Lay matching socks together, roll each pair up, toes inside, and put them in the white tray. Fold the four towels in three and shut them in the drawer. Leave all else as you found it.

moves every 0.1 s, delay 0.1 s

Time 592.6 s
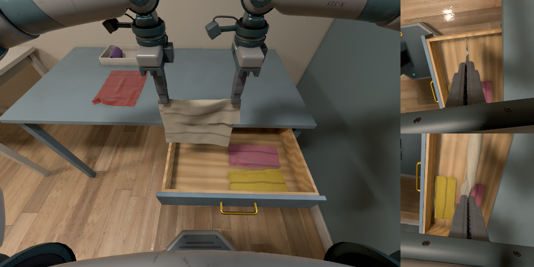C552 R529583346499600500499500600002e613519325 L475583346500600500499500600003e394528326 E500552

hold
hold
hold
R499499499
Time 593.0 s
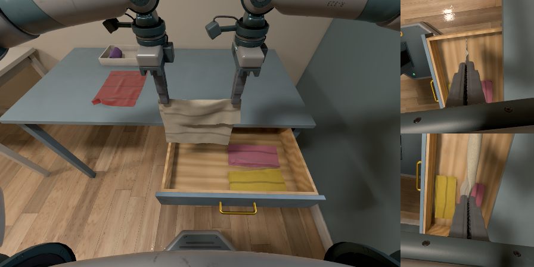C552 R529583346499600500499500600002e612519325 L475583346500600500499500600003e394528326 E500552

hold
L500499498
hold
L500499499
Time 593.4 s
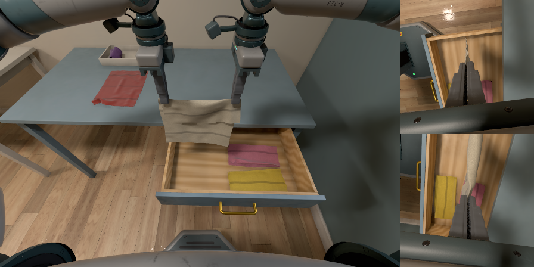C552 R529583346499600500499500600002e612519325 L475583346500600500499500600003e394528326 E500552

hold
hold
hold
hold
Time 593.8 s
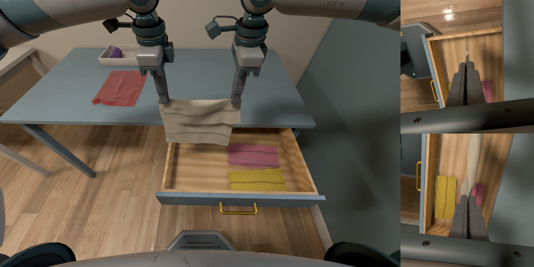C552 R529583346499600500499500600002e612519325 L475583346500600500499500600003e394528326 E500552

hold
hold
hold
hold
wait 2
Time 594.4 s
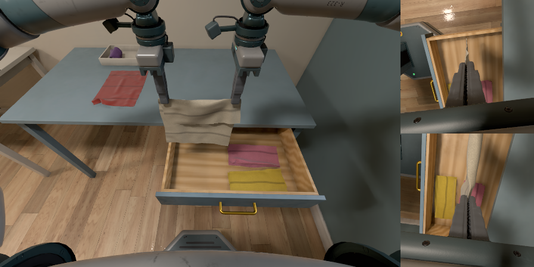C552 R529583346499600500499500600002e612519325 L475583346500600500499500600003e394528326 E500552

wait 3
R501505498 L500505498
R501511498 L501511498
R502520497 L502520497
R502526496 L503527497
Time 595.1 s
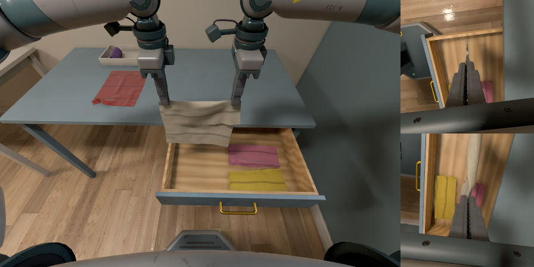C552 R530586346499600500499500600002e612520326 L475585346500600500499500600003e394529326 E500552

R503531496 L503532496
R503532496 L502533496
R503533496 L502533496
R503533496 L502533496
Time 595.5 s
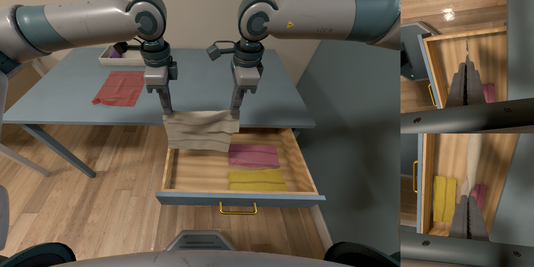C552 R530596345499600500499500600002e613526326 L476596345499600500499500600003e394535327 E500552

R503533496 L503533496
R503533496e500519503 L503533497
R503532497e501516502 L503533497
R503533497 L502533497
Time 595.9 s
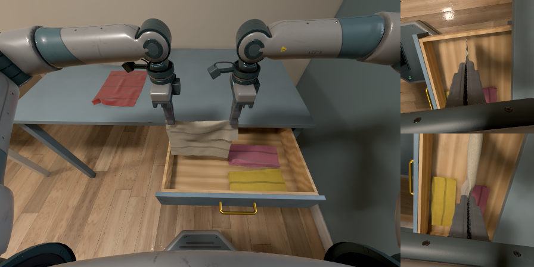C552 R531608344500600500499500600002e614533327 L477607344499600500499500600003e394542328 E500552

R502532497e502513501 L502533497e501519501
R502533497500500500500e499522503 L502533498e501519502
R502532500 L502533499e502519501
R501532503 L501532503
